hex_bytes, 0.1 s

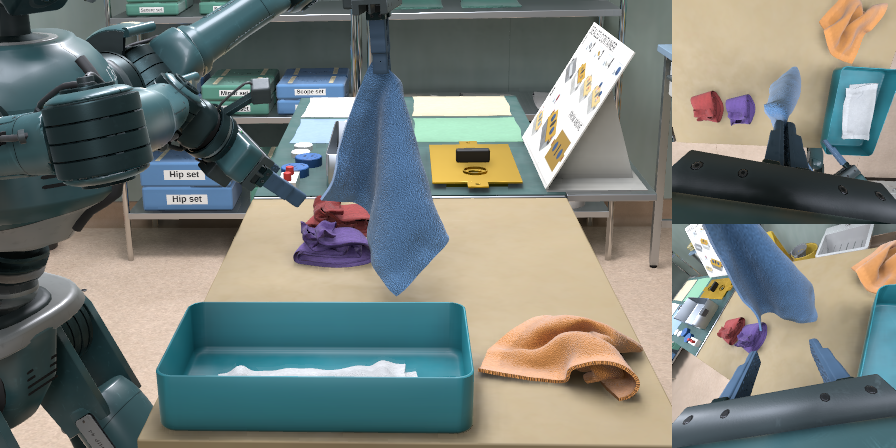R -81 374 1302, 59 62 52, 47 26 -84, 68. L 56 236 1391, 5 100 -1, -23 0 -97, 4. Base. Camera 576, -1 32 95, 100 3 0

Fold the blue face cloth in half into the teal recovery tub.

82279786B82E83583A623800800800800800800FED800800800
